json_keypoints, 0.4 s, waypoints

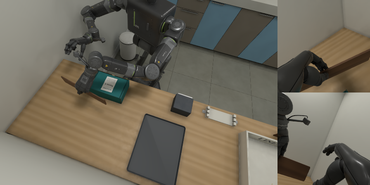R 532 -164 1080, 85 26 -46, 49 -6 87, 88, tips 15 -5 124, 24 98 125, 7 98 125, -10 40 66, -21 39 60. L 639 21 1026, 2 -25 -97, -98 -21 3, 0, tips 15 -39 124, 24 -54 125, 6 -55 125, -10 -42 56, -22 -41 51. Base. Camera 789 509 1772, -41 -27 -87, -64 77 7
{"right": {"points": [430.3, -195.3, 1135.7, 505.5, -161.3, 1033.1, 558.7, -167.6, 1127.3], "thumb": [14.5, -5.2, 124.2], "index": [23.5, 98.5, 125.2], "middle": [6.6, 98.1, 125.2], "ring": [-10.2, 40.2, 65.8], "little": [-21.1, 39.4, 59.6]}, "left": {"points": [636.3, 50.7, 1142.1, 629.3, 18.9, 1026.1, 649.2, 23.1, 1025.5], "thumb": [14.7, -39.2, 124.1], "index": [23.6, -54.3, 125.5], "middle": [6.1, -54.9, 124.6], "ring": [-10.0, -42.4, 56.1], "little": [-21.8, -41.5, 51.0]}, "base": [0.0, 0.0, 0.000]}

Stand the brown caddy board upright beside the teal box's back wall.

{"right": {"points": [430.6, -196.2, 1135.5, 505.8, -162.2, 1032.9, 559.1, -168.6, 1127.2], "thumb": [15.0, -5.5, 123.8], "index": [23.5, 98.5, 125.3], "middle": [6.6, 97.8, 125.1], "ring": [-10.3, 40.2, 65.4], "little": [-21.4, 39.5, 58.6]}, "left": {"points": [646.2, 55.6, 1075.5, 640.1, 23.8, 959.5, 660.2, 28.3, 959.1], "thumb": [18.1, -64.3, 112.8], "index": [21.3, -41.7, 119.7], "middle": [5.3, -44.2, 119.0], "ring": [-10.5, -41.9, 56.7], "little": [-21.2, -41.1, 51.3]}, "base": [-0.1, 0.6, 0.000]}
